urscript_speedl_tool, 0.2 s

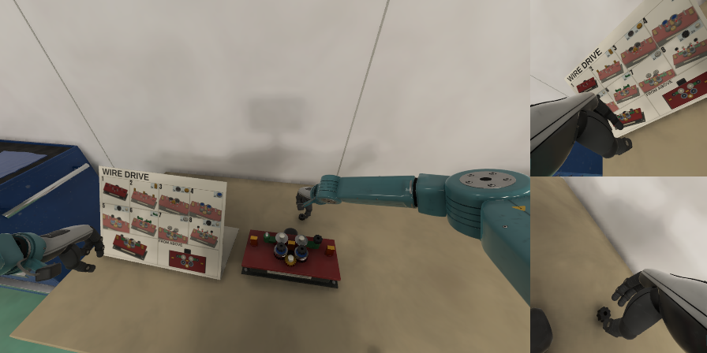R 148 543 494, 0 100 0, -20 0 98, 34, tips 15 22 124, 24 71 125, 6 71 125. L -408 434 236, 0 100 0, 10 0 -99, 9, tips 15 -29 125, 15 -64 125, 6 -44 74. Base. Camera 598, 0 61 79, 100 0 0

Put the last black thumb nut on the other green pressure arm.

speedl(in_tool([-0.001, 0.001, 0.084, 0.04, 0.01, 0.00]), a=5) # right
rq_move(165) # right
set_thumb([0.000, 0.000, 0.000]) # right
set_index([0.000, 0.000, 0.000]) # right
set_middle([0.000, 0.000, 0.000]) # right
speedl(in_tool([0.000, 0.000, 0.000, 0.00, 0.00, 0.00]), a=5) # left
rq_move(229) # left
set_thumb([0.000, 0.000, 0.000]) # left
set_index([0.000, 0.000, 0.000]) # left
set_middle([0.000, 0.000, 0.000]) # left
set_base([0.000, 0.000, 0.00])
